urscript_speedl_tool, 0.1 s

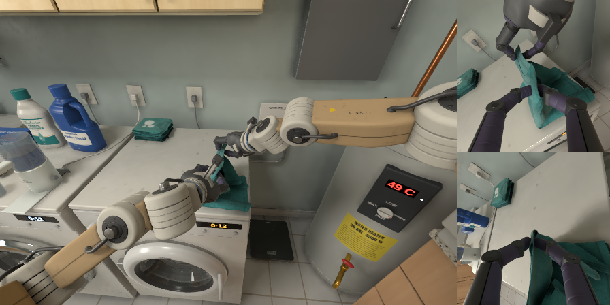R -23 350 500, -52 60 61, 75 66 0, 0, tips 0 -10 145, 0 6 144. L -38 349 382, 22 46 86, 82 39 -42, 0, tips 0 10 144, 0 -6 144. Base. Head -3 36. Camera 491, 0 59 81, 100 0 0

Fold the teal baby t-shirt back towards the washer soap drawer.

speedl(in_tool([-0.025, -0.106, 0.048, -0.30, -0.02, -0.14]), a=5) # right
rq_move(255) # right
set_thumb([0.000, 0.000, 0.000]) # right
set_index([0.000, 0.000, 0.000]) # right
speedl(in_tool([-0.038, -0.107, -0.027, -0.10, 0.00, -0.43]), a=5) # left
rq_move(255) # left
set_thumb([0.000, 0.000, 0.000]) # left
set_index([0.000, 0.000, 0.000]) # left
set_base([0.000, 0.000, 0.00])
set_head([0.00, 0.00])
